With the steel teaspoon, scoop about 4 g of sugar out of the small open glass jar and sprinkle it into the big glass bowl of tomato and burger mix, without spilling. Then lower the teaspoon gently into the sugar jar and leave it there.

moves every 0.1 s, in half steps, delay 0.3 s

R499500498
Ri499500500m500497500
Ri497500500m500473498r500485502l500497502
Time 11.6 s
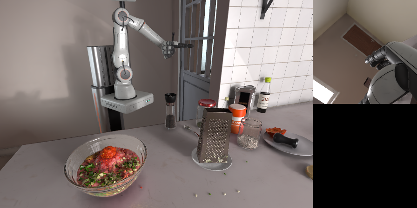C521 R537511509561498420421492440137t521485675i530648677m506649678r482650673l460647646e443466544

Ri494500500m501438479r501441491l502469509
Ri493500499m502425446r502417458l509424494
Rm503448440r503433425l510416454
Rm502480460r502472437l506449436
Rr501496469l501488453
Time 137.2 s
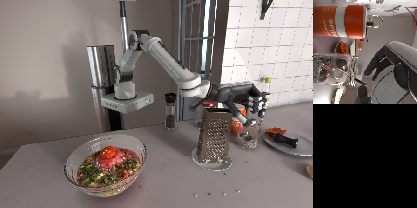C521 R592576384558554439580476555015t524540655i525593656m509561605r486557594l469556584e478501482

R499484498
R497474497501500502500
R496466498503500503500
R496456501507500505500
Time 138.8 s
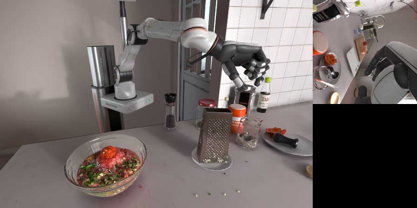C521 R585546390544578455584482551015t524540655i525593656m509561605r486557594l469556584e474495486

hold
hold
hold
hold
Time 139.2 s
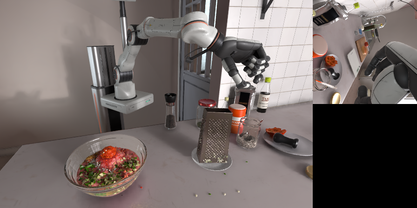C521 R584545391542579456585483551015t524540655i525593656m509561605r486557594l469556584e474495486

hold
hold
hold
hold
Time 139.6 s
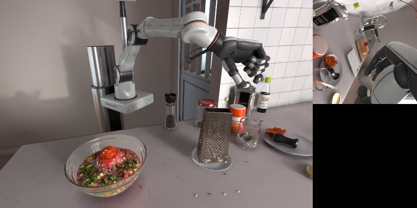C521 R584545391542579456585483551015t524540655i525593656m509561605r486557594l469556584e474495486

hold
hold
hold
hold
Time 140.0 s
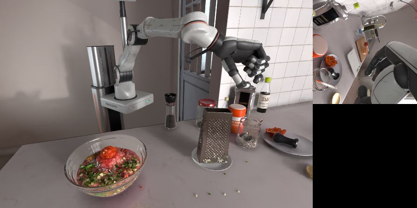C521 R584545391542579456585483551015t524540655i525593656m509561605r486557594l469556584e474495486

done
